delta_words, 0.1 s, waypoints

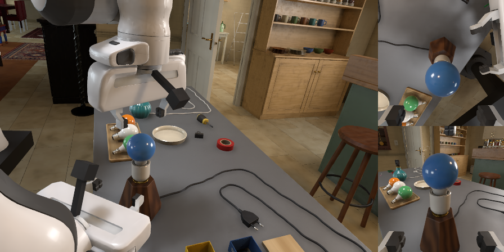R -107 323 359, 38 1 93, 93 -1 -38, 80. L -72 199 445, 0 100 0, -69 0 -72, 80. Camera 441, 4 43 90, 100 -10 0

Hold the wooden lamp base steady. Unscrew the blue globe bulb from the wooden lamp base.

R right 2 down 12 away 7 tipaway 0 L right 1 down 7 near 1 cw 11
